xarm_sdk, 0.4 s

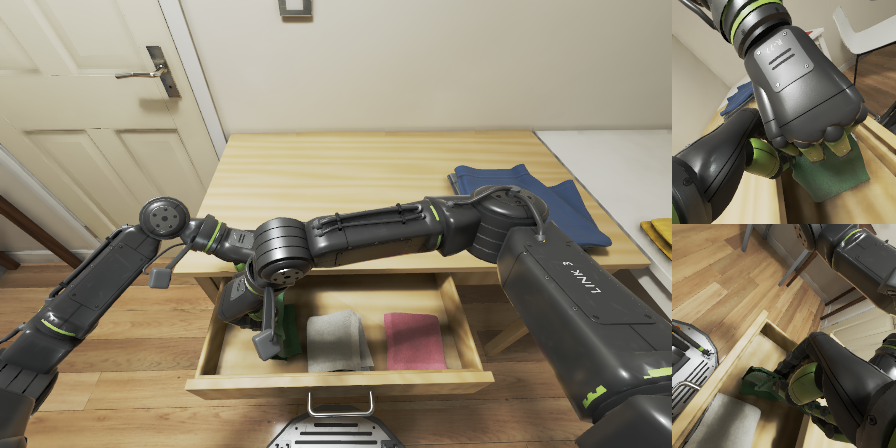R 291 133 860, 6 -18 -98, -2 98 -18, 3, tips 14 29 124, 22 47 125, 7 48 125, -13 47 121, -27 48 109. L 369 118 863, -7 -26 -96, -2 97 -26, 3, tips 16 -33 124, 22 -51 126, 4 -51 127, -13 -47 121, -28 -49 109. Base. Head 0 49. Camera 100 2 1346, 66 0 -75, 0 -100 0
right.set_servo_cartesian([291.0, 132.7, 860.1, -169.5, 3.0, -178.0])
right.set_gripper_position(29)
right.move_thumb(14.2, 29.1, 123.9)
right.move_index(21.5, 47.2, 124.6)
right.move_middle(6.7, 47.6, 125.4)
right.move_ring(-12.6, 47.1, 121.3)
right.move_little(-27.1, 48.4, 109.4)
left.set_servo_cartesian([368.8, 118.2, 862.6, -165.2, -4.2, 179.9])
left.set_gripper_position(25)
left.move_thumb(15.8, -33.2, 124.4)
left.move_index(22.0, -51.4, 126.0)
left.move_middle(3.5, -50.7, 127.1)
left.move_ring(-12.7, -46.9, 121.1)
left.move_little(-27.5, -48.7, 109.0)
base.move(0.0, 0.0, 0.0)
head.move(0.1, 48.8)

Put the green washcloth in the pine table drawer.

right.set_servo_cartesian([291.0, 160.1, 836.1, -173.0, 3.4, -178.2])
right.set_gripper_position(0)
right.move_thumb(18.7, 65.3, 108.5)
right.move_index(18.2, 28.5, 115.0)
right.move_middle(4.9, 37.6, 119.6)
right.move_ring(-12.6, 46.9, 121.2)
right.move_little(-27.0, 48.4, 109.4)
left.set_servo_cartesian([369.4, 146.3, 838.7, -168.3, -4.3, 180.2])
left.set_gripper_position(1)
left.move_thumb(19.4, -70.4, 106.3)
left.move_index(17.9, -27.4, 114.0)
left.move_middle(5.4, -37.3, 119.5)
left.move_ring(-12.7, -46.9, 121.2)
left.move_little(-27.5, -49.5, 108.9)
base.move(0.0, -0.1, 0.0)
head.move(0.0, 48.8)
